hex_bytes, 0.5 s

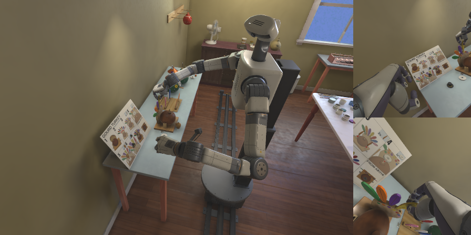R -104 772 1189, 3 97 26, -97 -4 26, 0, tips 15 39 124, 23 54 125, 6 55 125, -11 43 56, -22 42 51. L -30 682 618, -15 88 44, 86 34 -38, 13, tips 17 -27 106, 18 -66 108, 7 -44 74, -10 -41 66, -21 -39 60. Base. Camera 1708, 2 63 78, 100 -4 0

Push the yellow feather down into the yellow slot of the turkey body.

8487EA8D9800800800FFF800800800800800800800800800800800800800800800800800800800800800DDC800800800800800800800800800800800800800800800800800800
